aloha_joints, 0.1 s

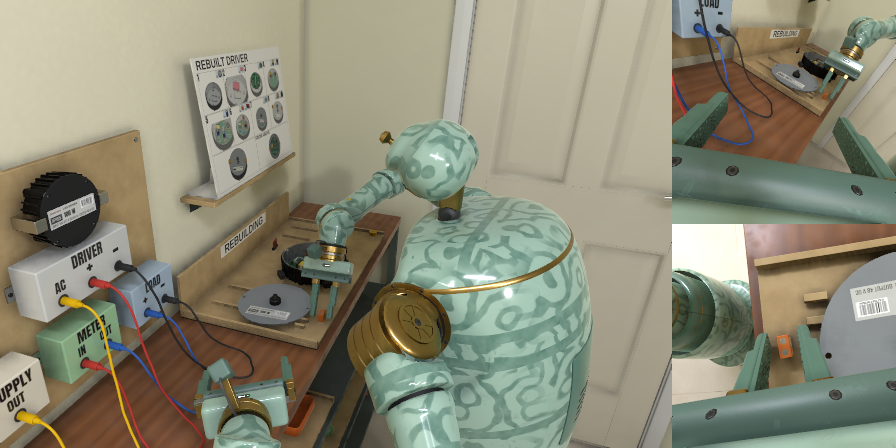R joints 111 40 -106 122 -92 60 -49, 409 -48 35, -14 48 -87, 95 30 1, 28. L joints -40 34 61 144 -69 66 -71, 329 301 147, 63 -75 -19, -75 -66 10, 110. Torso joints 202. Base. Camera -96 767 677, 46 -79 -40, -86 -51 3
[-0.694, 0.589, 1.062, 2.510, -1.204, 1.153, -1.237, 1.00, 1.941, 0.700, -1.850, 2.129, -1.608, 1.039, -0.861, 0.26, 0.202, 0.000, 0.000, 0.000]

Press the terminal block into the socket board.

[-0.694, 0.589, 1.062, 2.510, -1.204, 1.153, -1.237, 1.00, 1.949, 0.698, -1.856, 2.136, -1.624, 1.040, -0.837, 0.00, 0.202, 0.000, 0.000, 0.000]
